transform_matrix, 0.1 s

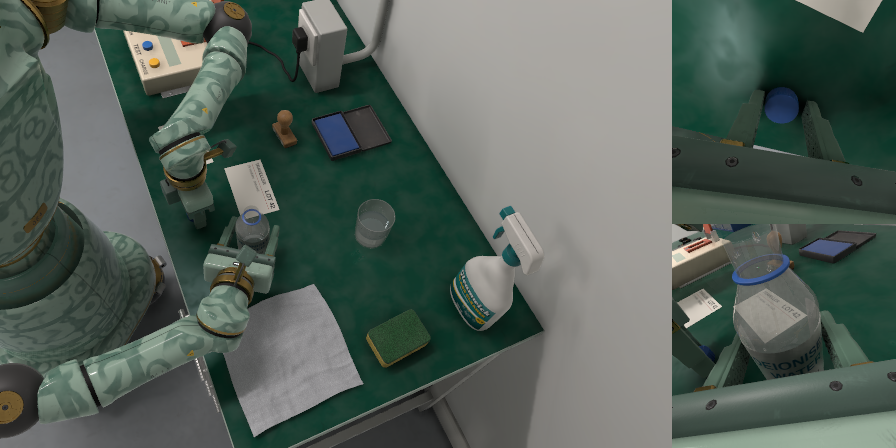R 531 127 53, -18 95 -26, 98 19 0, 67. L 405 133 16, -1 -1 -100, 77 -64 0, 40. Camera 757 -290 921, -9 49 -87, 93 36 10
right matrix: -0.047 0.983 -0.180 0.531 0.257 0.186 0.948 0.127 0.965 -0.002 -0.261 0.053; gripper: 0.067
left matrix: 0.643 0.766 -0.010 0.405 0.766 -0.643 -0.014 0.133 -0.017 0.001 -1.000 0.016; gripper: 0.040

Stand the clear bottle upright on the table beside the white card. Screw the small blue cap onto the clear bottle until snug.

right matrix: -0.047 0.983 -0.178 0.531 0.257 0.184 0.949 0.131 0.965 -0.001 -0.261 0.052
left matrix: 0.644 0.765 -0.008 0.404 0.765 -0.644 -0.013 0.132 -0.015 0.003 -1.000 0.015
